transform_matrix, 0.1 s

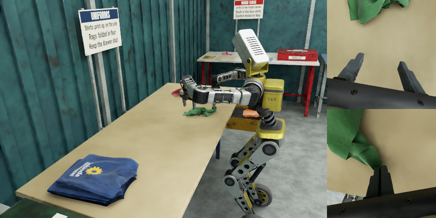R 346 -154 867, 0 26 -96, 19 -95 -26, 2. L 455 105 953, 2 -26 -97, -95 28 -9, 69. Base. Camera -102 1711 1620, 40 -84 -37, -91 -41 -5
right matrix: 0.982 0.188 0.002 0.346 0.181 -0.948 0.263 -0.154 0.051 -0.258 -0.965 0.867; gripper: 0.002
left matrix: -0.297 -0.955 0.018 0.455 -0.924 0.282 -0.258 0.105 0.241 -0.094 -0.966 0.953; gripper: 0.069
base: 0.000 0.000 0.000

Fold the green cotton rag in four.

right matrix: 0.958 0.286 0.005 0.350 0.269 -0.906 0.327 -0.184 0.098 -0.312 -0.945 0.867; gripper: 0.001
left matrix: -0.321 -0.947 0.012 0.455 -0.922 0.310 -0.232 0.076 0.216 -0.085 -0.973 0.952
